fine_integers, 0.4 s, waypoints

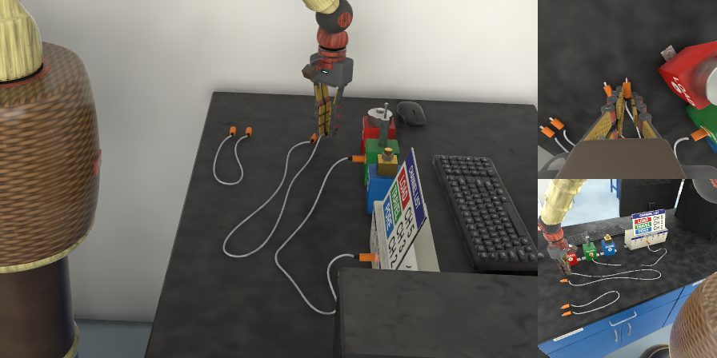R 661 418 49, 0 0 -100, 79 -61 0, 12. Base. Camera 544 -1491 964, -1 87 -48, 100 2 2
66077,41812,4880,28190,13800,51,1242,0,0,0

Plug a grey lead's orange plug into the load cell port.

66074,40541,6995,30778,6081,51,0,-2,1,0
